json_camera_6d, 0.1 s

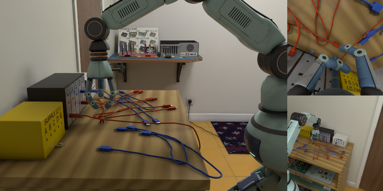R -145 30 952, 3 99 16, 13 15 -98, 31, tips 0 28 102, 18 10 147, -18 10 147. Base. Camera 1160, -1 -96 -26
{"arm": {"position": [-0.145, 0.030, 0.952], "rotation": [0.991, -0.051, 0.127, 0.133, 0.152, -0.979], "gripper": 0.031, "thumb": [0.000, 0.028, 0.102], "index": [0.018, 0.010, 0.147], "middle": [-0.018, 0.010, 0.147]}, "base": [0.000, 0.000, 0.000]}

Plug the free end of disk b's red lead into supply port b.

{"arm": {"position": [-0.146, 0.059, 0.962], "rotation": [0.993, -0.037, 0.113, 0.117, 0.159, -0.980], "gripper": 0.031, "thumb": [0.000, 0.028, 0.102], "index": [0.018, 0.010, 0.147], "middle": [-0.018, 0.011, 0.147]}, "base": [0.000, 0.000, 0.000]}
